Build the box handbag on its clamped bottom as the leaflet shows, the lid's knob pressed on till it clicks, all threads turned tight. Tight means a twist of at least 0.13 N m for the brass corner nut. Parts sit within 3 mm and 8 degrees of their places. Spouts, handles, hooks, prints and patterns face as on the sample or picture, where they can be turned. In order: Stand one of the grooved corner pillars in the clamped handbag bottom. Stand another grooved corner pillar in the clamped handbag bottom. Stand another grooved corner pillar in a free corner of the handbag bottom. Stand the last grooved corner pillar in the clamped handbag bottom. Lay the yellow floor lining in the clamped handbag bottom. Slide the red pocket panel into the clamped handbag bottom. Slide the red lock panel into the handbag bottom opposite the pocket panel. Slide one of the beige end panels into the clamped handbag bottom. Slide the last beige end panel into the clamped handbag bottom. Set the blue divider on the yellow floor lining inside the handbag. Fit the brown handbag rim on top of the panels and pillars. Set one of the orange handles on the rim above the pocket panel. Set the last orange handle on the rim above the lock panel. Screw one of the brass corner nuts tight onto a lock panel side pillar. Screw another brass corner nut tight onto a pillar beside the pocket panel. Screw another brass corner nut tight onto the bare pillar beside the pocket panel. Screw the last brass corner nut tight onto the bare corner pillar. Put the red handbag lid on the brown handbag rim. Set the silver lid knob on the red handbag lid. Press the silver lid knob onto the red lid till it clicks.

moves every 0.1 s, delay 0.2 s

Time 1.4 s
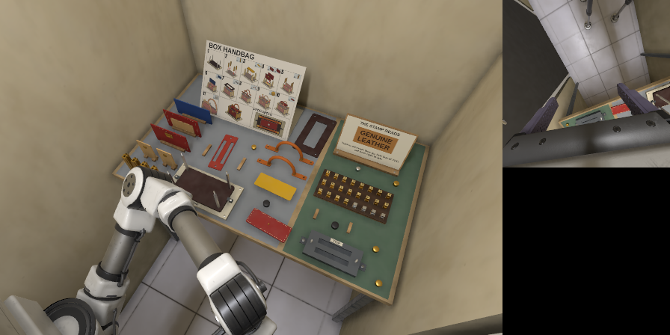C557 R490676273499600501422499563110e435647337

hold
R500498500
R500492500e500492500
R500483500e500483500
R500476499e500477500
R500472500e500475499
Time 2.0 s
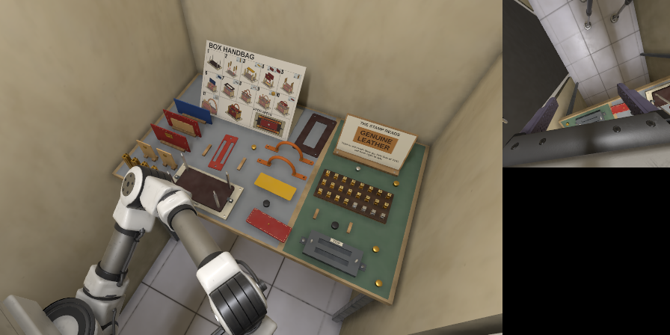C557 R490672273499600501422499563110e435644337

R500473500e500475499
R500476500e500476500
R500478500e500477500
R500478500e500478500
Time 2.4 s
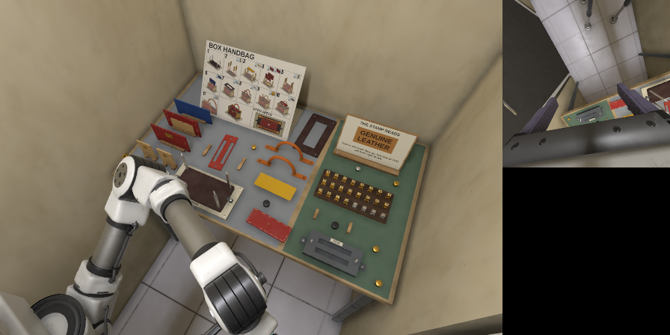C557 R490662273499600501422499563110e435634337

R500479500e500479500
R500481500e500480501
R500487500e500483502
hold
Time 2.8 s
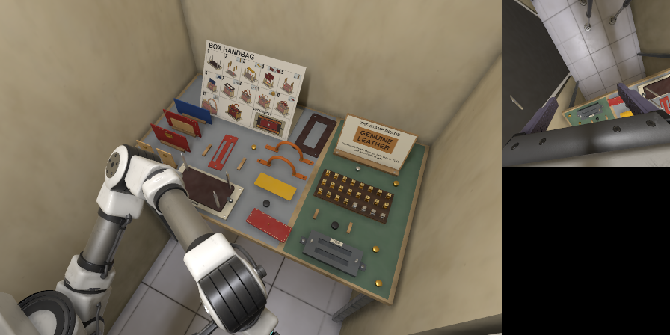C557 R490654273499600501422499563110e435627337

hold
hold
hold
hold
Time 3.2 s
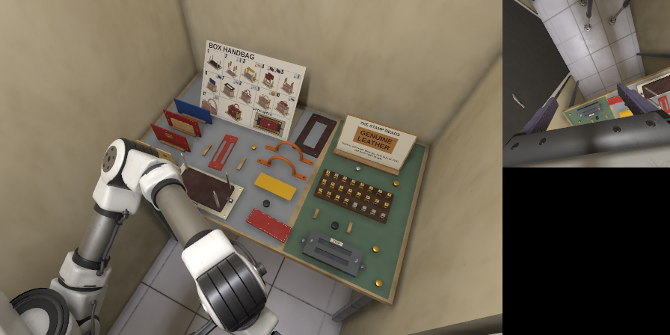C557 R490652273499600501422499563110e435623338

R494503508500497500460
R488508519500493500460
R479515533500487500460
R472520543500483500500
R467523550500481500460
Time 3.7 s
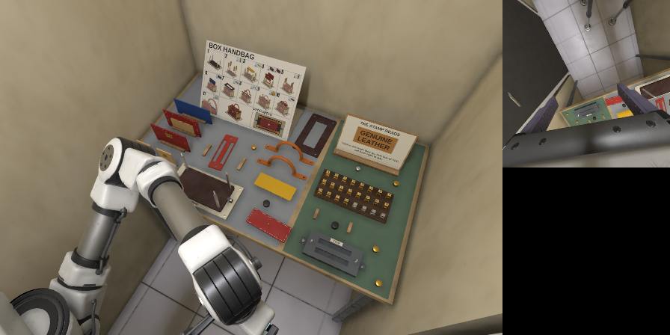C557 R487653276499600501420499559110e431624340

R465523552500480500460
R465523552500480500462e436521515
R465524552500480500500e429508503
R466524552501480500500e429506497
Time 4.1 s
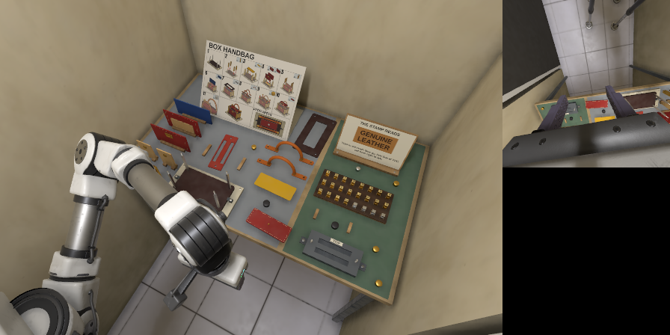C557 R475662296500600500407500537070e410633350

R466523552501479501500e434510494
R466523552500479500500e437507487
R465524553500480500500e441506483
R465523552500480500500
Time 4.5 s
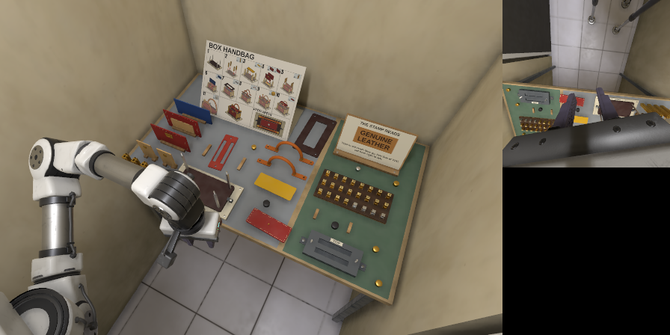C557 R461672317500600500400500509038e382637351

R465523552500480500500
R466524552500480500500e462513483
R466524552501480501500e465500479
R466523552501480501500e470498480
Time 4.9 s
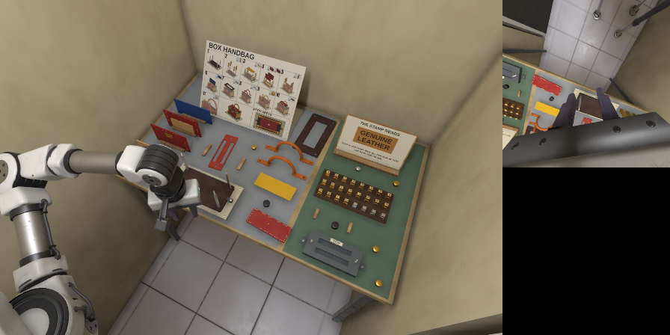C557 R447681339500600500402500480038e360643345

R465523552501480500500
R465524552500480500500
R466524552500479500500
R466524552501479500500
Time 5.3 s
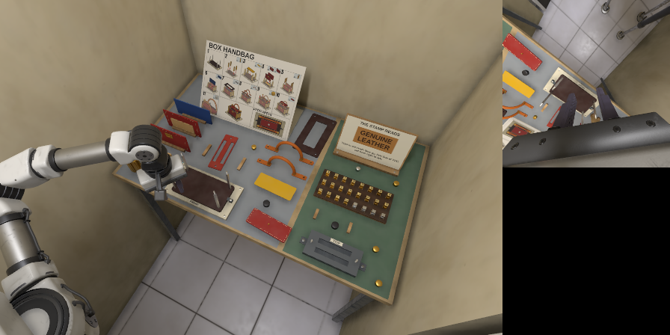C557 R432693363500600500413500450038e345646337

R466524552501480500500
R466524552501480500500
R467523551500480500500
R470521547500482500500
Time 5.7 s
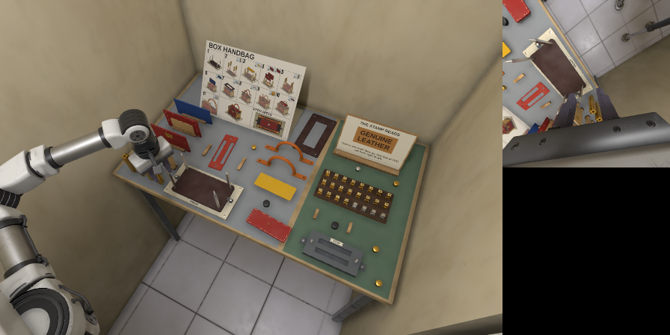C557 R420701381500600500429500430038e342650336

R475518540500485500500
R482513529501489501500
R489508519501493500500
R496503510501497500500
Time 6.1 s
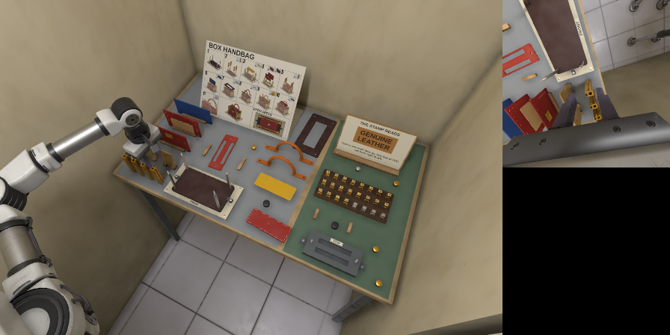C557 R407710400500600499449499414038e343655338

hold
hold
hold
R500500500
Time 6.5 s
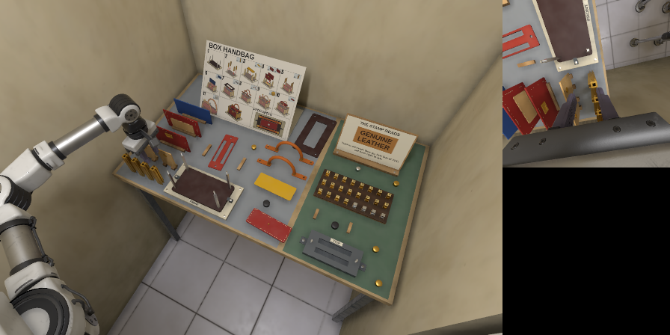C557 R404712406500600500455500411038e344656339

hold
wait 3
R497509496
R494519493
R492526493
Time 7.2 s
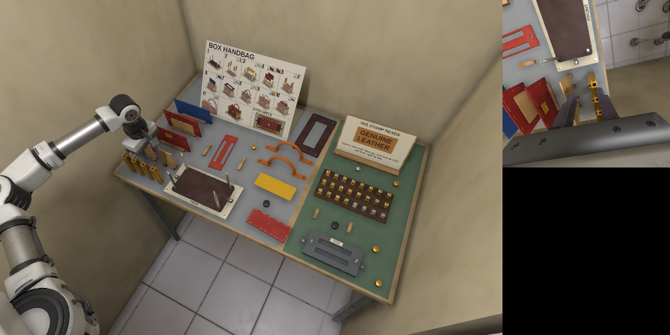C557 R404713405500600500455500411038e343657338

R494527495
R497528497
R499527499
R500524500
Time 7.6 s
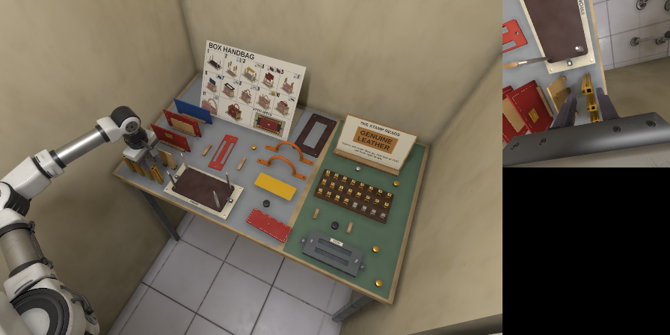C557 R401724403500600500455500411038e340662336

R500519500
R500511500
hold
hold
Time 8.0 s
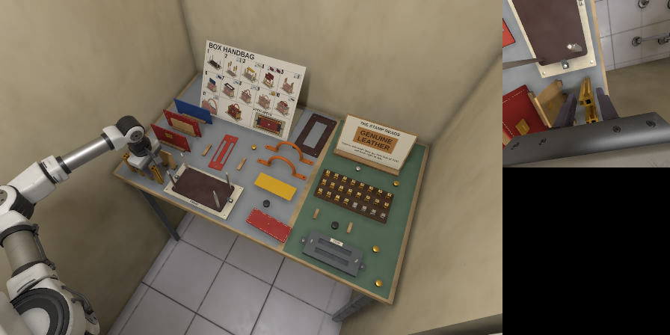C557 R401732403500600500455500411038e341665337

R500499500500500500462
hold
R500500500
hold
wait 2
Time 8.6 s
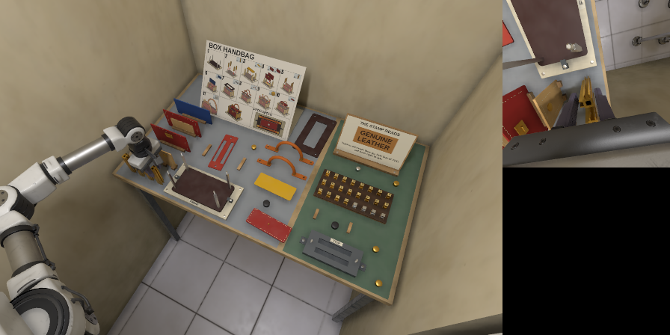C557 R401732403500600500455500411022e341666337

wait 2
R500489500
R500476500
R500458500
R501447500
